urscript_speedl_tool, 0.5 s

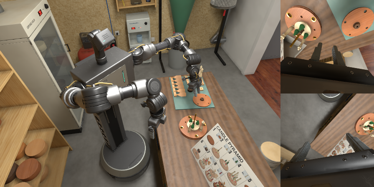R 28 798 531, 0 100 0, 48 0 87, 110. L 366 998 961, 25 94 -24, 70 0 71, 32. Base. Camera 1219, -6 71 71, 100 8 0

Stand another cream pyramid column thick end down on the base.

speedl(in_tool([0.000, 0.000, 0.000, 0.00, 0.00, 0.00]), a=5) # right
rq_move(0) # right
speedl(in_tool([0.091, 0.214, -0.021, -0.10, 0.00, -0.30]), a=5) # left
rq_move(182) # left
set_base([0.000, 0.000, 0.000])
